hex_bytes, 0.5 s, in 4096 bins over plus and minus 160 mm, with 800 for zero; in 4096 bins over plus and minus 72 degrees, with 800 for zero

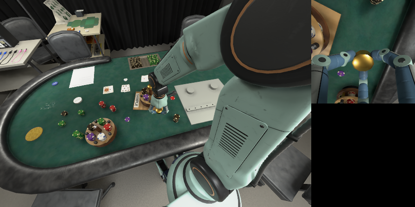R 20 543 321, 1 100 0, -9 0 -100, 32, tips 0 -24 146, 21 12 146, -21 12 145. Base. Camera 1477, 0 83 56, 100 0 0

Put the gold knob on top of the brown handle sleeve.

2749E976D8018015B9E00800800800800800800800800800800800800
